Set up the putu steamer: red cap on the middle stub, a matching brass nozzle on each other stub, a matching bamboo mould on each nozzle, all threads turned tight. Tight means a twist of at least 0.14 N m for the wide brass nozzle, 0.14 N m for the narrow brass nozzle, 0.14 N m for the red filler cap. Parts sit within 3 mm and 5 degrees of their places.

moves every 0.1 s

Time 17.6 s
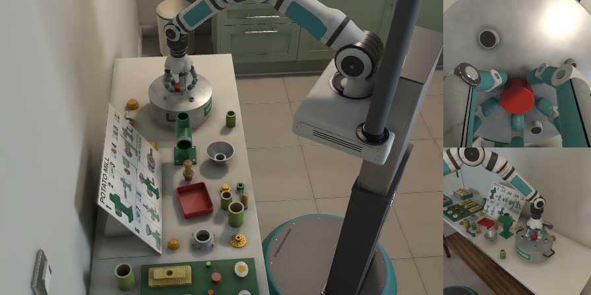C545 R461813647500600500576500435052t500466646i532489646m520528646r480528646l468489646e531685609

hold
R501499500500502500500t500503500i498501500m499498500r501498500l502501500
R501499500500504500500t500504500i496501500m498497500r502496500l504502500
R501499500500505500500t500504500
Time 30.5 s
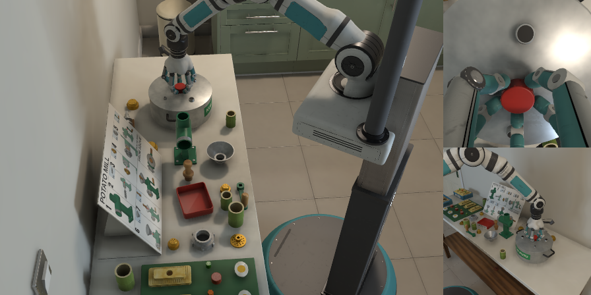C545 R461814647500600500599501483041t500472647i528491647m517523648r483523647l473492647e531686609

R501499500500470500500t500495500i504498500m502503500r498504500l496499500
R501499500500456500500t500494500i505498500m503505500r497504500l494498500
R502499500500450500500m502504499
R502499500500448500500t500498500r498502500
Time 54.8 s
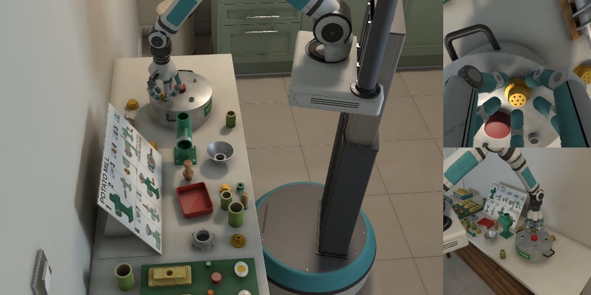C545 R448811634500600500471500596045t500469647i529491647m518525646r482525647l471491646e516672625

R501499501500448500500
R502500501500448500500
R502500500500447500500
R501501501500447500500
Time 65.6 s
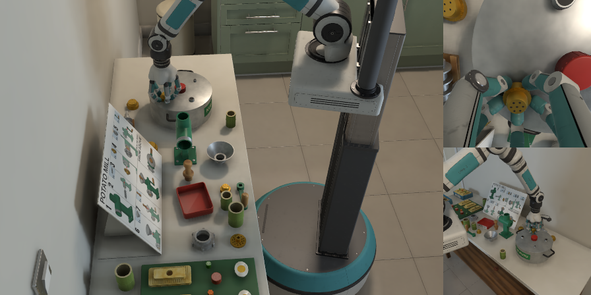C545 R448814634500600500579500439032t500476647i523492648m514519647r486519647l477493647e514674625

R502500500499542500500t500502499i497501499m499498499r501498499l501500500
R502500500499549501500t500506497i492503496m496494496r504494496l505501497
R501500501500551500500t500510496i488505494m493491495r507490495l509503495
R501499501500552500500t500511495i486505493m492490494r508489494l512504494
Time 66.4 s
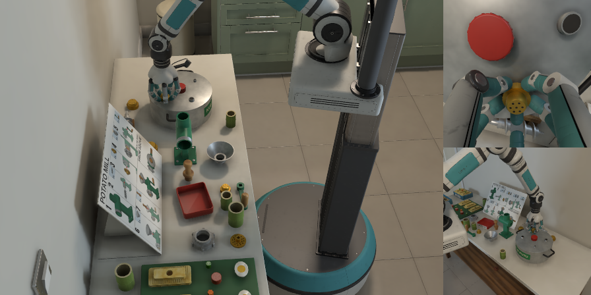C545 R448814634500600500447500415029t500476647i521493647m513518646r486518647l478493646e514674625

R502499500499551500500
R502499500499552500500
R502499501500552500500
R501499501500552500500
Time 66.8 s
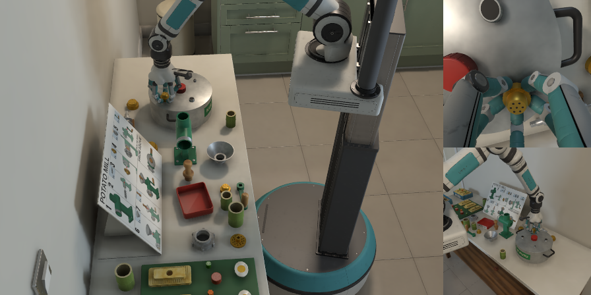C545 R448814633500600500405500468029t500477647i521493647m513518647r487518647l478493646e514674625

R501499500500552500500
R501499500499552500500
R501499501499551500500
R501499501500551500500
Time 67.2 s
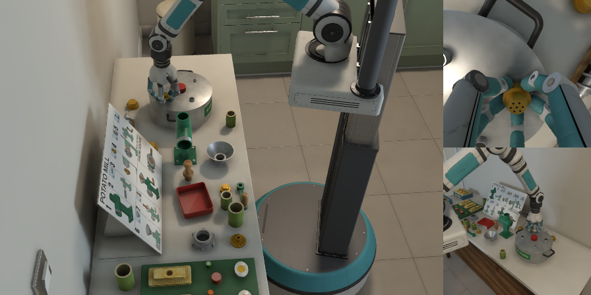C545 R448814634500600500415500552029t500476647i521493647m513518647r487518647l478494646e514674625

R501499500500552500500i488505494m491491494l512501495
R501499500500552500500
R501499501500552500500
R501499501500552500500
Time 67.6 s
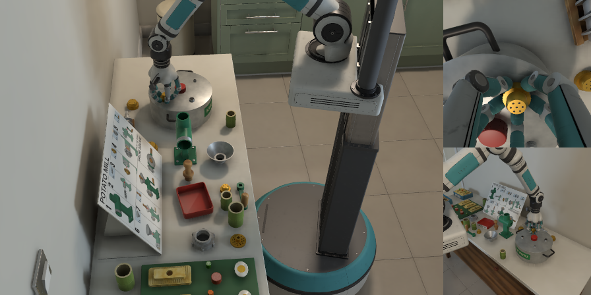C545 R448814633500600500466500594029t500477647i521493647m513518647r487518647l478493646e514674625

R501499501499552500500
R501499500499552500500
R502499500500552500500
R502499500500552500500
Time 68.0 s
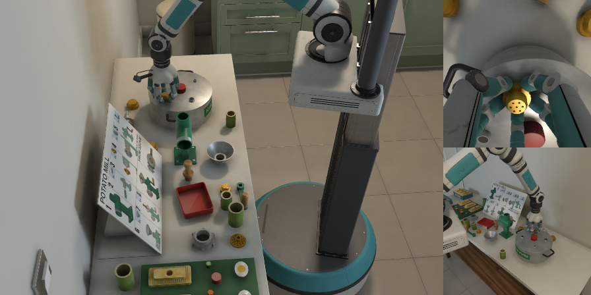C545 R448814633500600500551500586030t500476647i521492647m513518647r487518647l478493646e514674625

R501499500500552500500
R501499501500552500500
R501499501500552500500r507488493l512502494
R501499501500542500500
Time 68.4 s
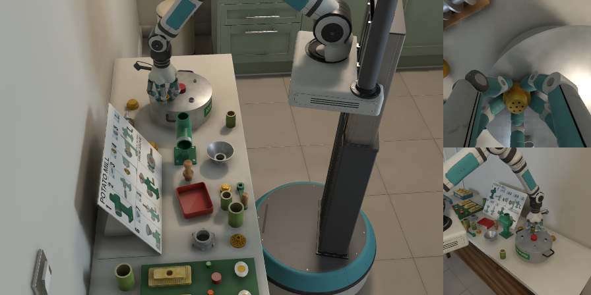C545 R448814633500600500597500525030t500476647i521492647m513518647r487518647l478493646e514674625

R501499501500522500500
hold
hold
R502499501500498500500t500508496i491505495m493492495r506491495l510501495
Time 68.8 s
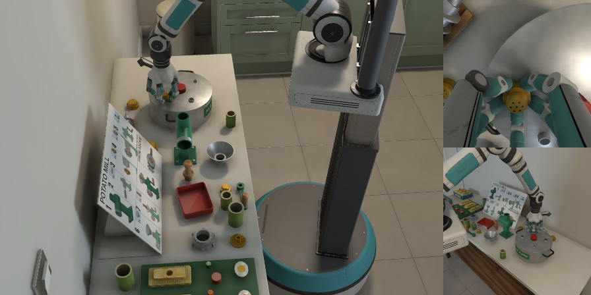C545 R448815633500600500600500507029t500476647i521492647m513518647r487518647l478493646e514674625

R502499501500496500500t500503498i496502498m497497498r502496498l504500498
R502499501499496500500t500499500i500499500m501500500r500501500l500501500
R501499501499495500500i500499500m501501500l499500500
R501499501500491500500i501499500
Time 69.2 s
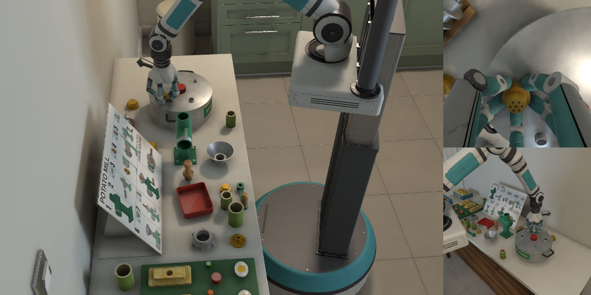C545 R448814633500600500599500513032t500475647i522493647m514519647r485519647l477492647e514674625

R501500501500485500500t500499500i501499500m501501500r500501500l499500500
R501500500500470500500t500498500i503498500m502502500r499503500l498500500
R501500501500456500500t500493500i507497500m504505500r496507500l494499500
R501500501500449500500t500495500i508497500l493499500
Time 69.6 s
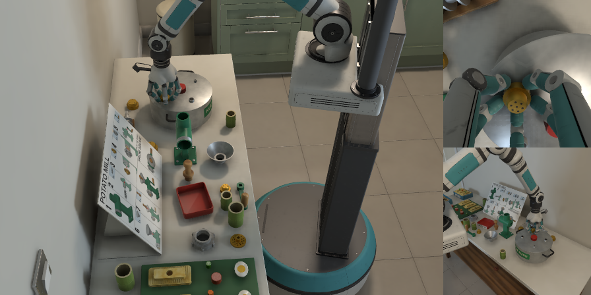C545 R448814633500600500585500553038t500472647i525491647m515521647r484521647l475492647e514674625

R502499501500447500500t500495500i505499500r498504500l493498500
R502499500500447501500m501502500
R501499500500447501500i500501500l499500500
R501499501500447500500t500501500i499500500l501500500
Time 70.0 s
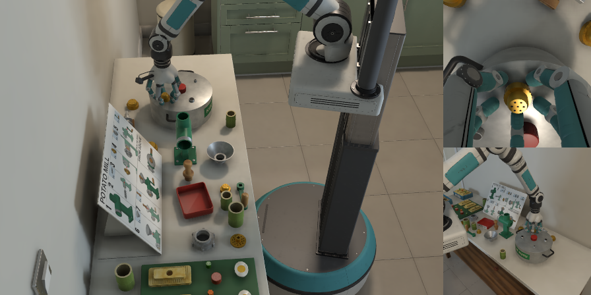C545 R448814633500600500531500595046t500468647i530490647m518524647r482525647l469490647e514674625

R500500501500448500500t500502500i499500500
R500499501500448500500l502500500
R501499501500447500500
R501499501500447500500
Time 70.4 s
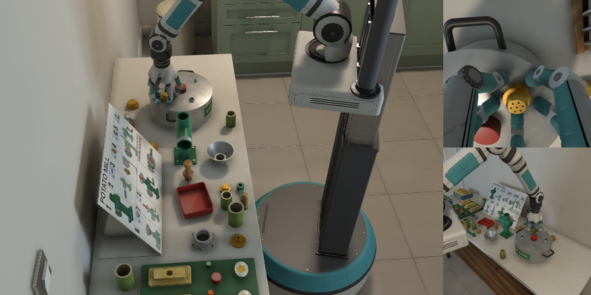C545 R448814633500600500454500589045t500469647i529490647m518525647r482525647l470490647e514674625

R502499501500448500500
R501499501500448500500
R501499501500447500500
R501500500500447500500
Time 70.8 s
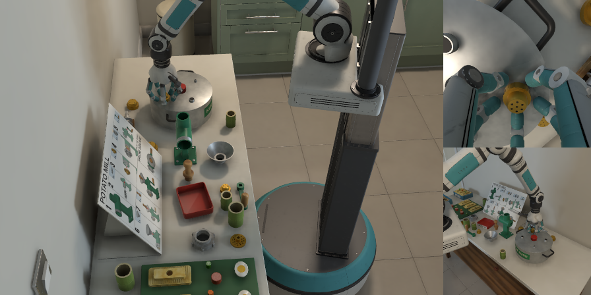C545 R448814634500600500402500519045t500470647i529490647m518525647r482525647l471490647e514674625

R501500500500461500500
R501499501500483500500
R501499501500496500500r500499500
hold
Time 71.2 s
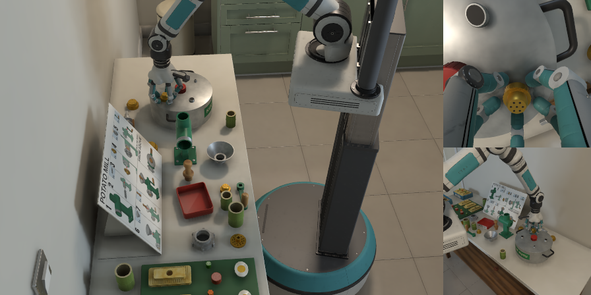C545 R448814634500600500401500484045t500470647i529490647m518525647r482525647l471490647e514674625

Rt500501500m500499500
R502499501500502500500t500504500i496501500m498497500r502497500l504501500
R501499501500504500500t500505500i495502500m497496500r503496500l505502500
R501499501500504500500t500505500i495502500m497496500r503496500
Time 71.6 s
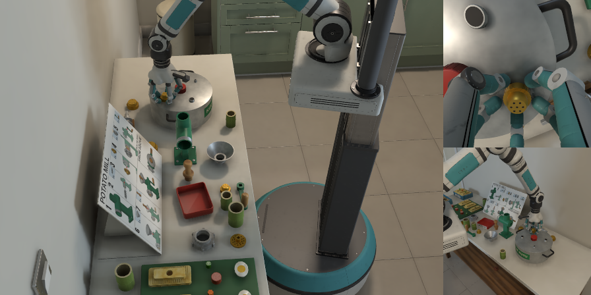C545 R448814634500600500401500487039t500473647i527491647m516522647r484522647l473491647e514674625

R501500501500504500500t500505500i495502500m497496500r503496500l505502500
R501500500500505500500t500505500i495502500m497496500r503496500l505502500
R500499500500505501500t500501500i495502500m497496500r503496500l505502500
R500500501500517501500t500502499i498501499m499498499r501498499l502500499
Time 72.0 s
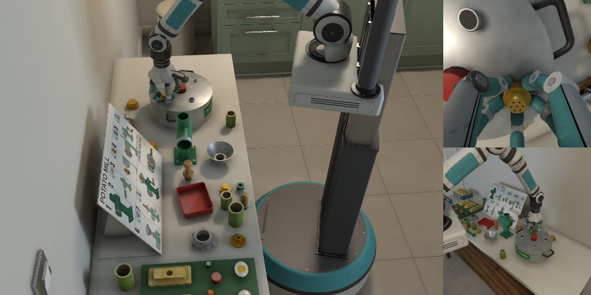C545 R448814634500600500400500493032t500476648i523492648m514519647r486519647l477493647e514674625

R500500501500536500500t500506497i494502497m496495497r504495497l506502497
R500500501500548500500t500510495i490504494m493492494r506491494l510503494
R501500500500552500500t500511495i487505494m492490494r507490494l512504494
R501499500500553501500i488505494
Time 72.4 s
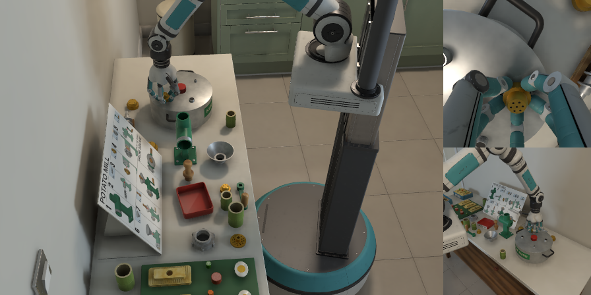C545 R448815634500600500416500554030t500477647i521492646m514518646r487518646l478493646e514674625

R500499501500552501500r507490494l512503494
R500499501500552501500
R500499501500552500500
R500499501500552500500
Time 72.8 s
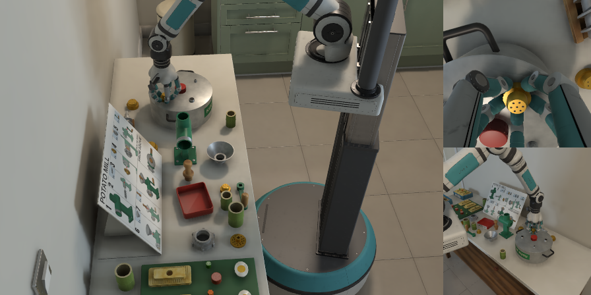C545 R448815634500600500470500595030t500477647i521493646m514518646r487518646l478493646e514674625

R500499501500552501500
R500499501500549501500i489506494m491492494r506489494l513500494
R500499501500543500500
R500499501500534500500i491510494m487494494r503486494l514496494
